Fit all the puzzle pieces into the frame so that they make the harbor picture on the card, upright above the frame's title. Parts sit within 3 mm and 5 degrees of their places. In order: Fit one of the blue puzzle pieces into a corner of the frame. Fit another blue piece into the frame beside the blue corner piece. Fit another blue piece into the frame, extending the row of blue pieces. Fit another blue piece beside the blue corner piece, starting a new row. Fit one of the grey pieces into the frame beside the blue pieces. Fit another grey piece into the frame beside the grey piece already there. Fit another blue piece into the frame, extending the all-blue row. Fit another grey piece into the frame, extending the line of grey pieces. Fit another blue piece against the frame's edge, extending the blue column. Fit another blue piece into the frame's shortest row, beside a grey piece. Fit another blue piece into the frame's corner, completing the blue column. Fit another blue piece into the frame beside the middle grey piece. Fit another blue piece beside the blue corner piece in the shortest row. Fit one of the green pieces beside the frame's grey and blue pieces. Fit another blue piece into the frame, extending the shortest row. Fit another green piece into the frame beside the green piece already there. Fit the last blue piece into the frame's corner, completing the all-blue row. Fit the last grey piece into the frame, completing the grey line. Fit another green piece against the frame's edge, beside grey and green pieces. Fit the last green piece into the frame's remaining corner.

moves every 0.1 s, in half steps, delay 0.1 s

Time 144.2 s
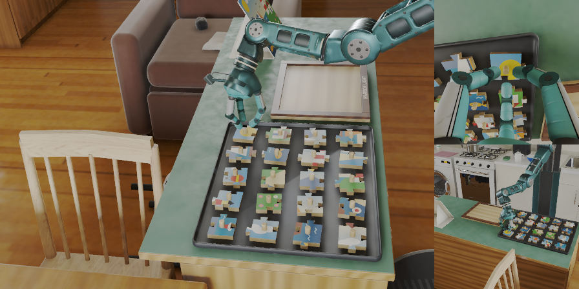C535 R500705573500600500574500567022t500480653i517510653m483510653e572643555

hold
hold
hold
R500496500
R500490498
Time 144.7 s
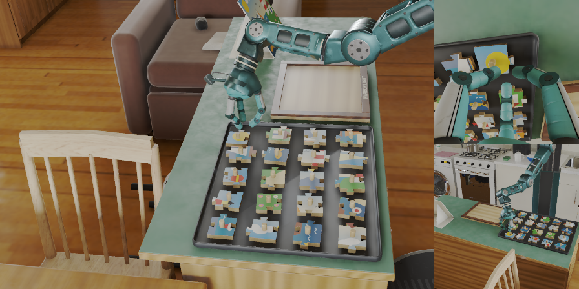C535 R500704573500600500574500567022t500480653i517510653m483510653e572644555

R499484496500504500500
R493484491500508500500
R482488483500516500500
R476496474500522500500
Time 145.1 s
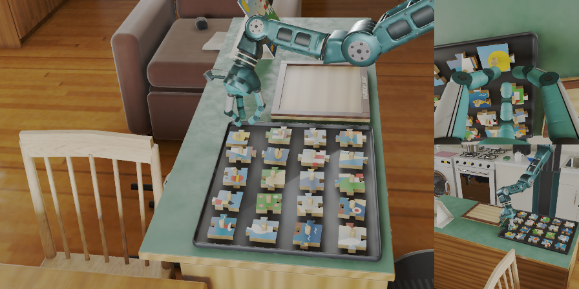C535 R499701572500600500576500565022t500480653i517510653m483510653e572644554

R478506476500518500500
R486514486500512500500
R493516495
R500514500
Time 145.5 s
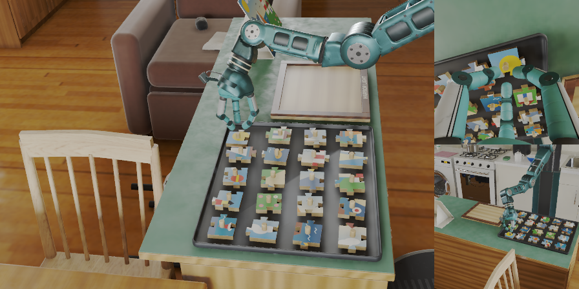C535 R495702568501600500583500555022t500480653i517510653m483510653e570644551

R502508500
hold
hold
R498514500
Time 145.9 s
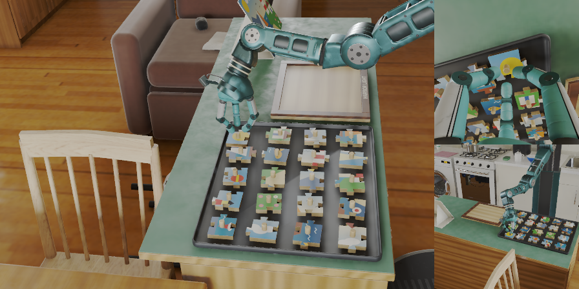C535 R495704567500600500584500555022t500480653i517510653m483510653e570644551

R498526500t500502500i498499500m502499500
R500528500t500504499i495497498m505497498
R500522500t500502500i498499500m503499500
R502514500t500505500i496498500m505497500
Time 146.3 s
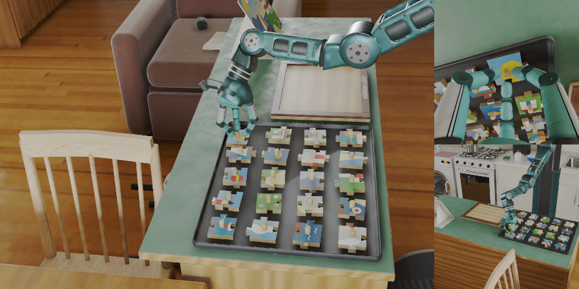C535 R495708567500600500584500555019t500482652i515509652m485509653e570644551

Ri497498501
Rt500505500i496498500m504498500
Rt500503499i496498498m504497498
Rt500506497i492495495m508495495
